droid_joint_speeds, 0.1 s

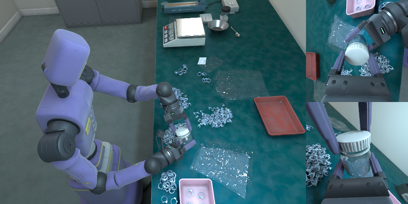R joints 23 11 -14 96 -114 26 -90, 504 -48 94, 82 58 0, 43 -61 67, 57. L joints 59 8 -29 91 47 -90 121, 479 -19 136, 37 -55 -75, -87 6 -48, 55. Torso joints 247. Camera 434 -489 881, -8 64 -77, 100 3 -8

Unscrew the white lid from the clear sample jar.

[0.00, 0.00, 0.00, 0.00, 0.00, 0.00, 0.00, 0.30, -0.05, -0.22, 0.23, -0.04, -0.24, -0.23, 1.10, 0.33, 0.000]
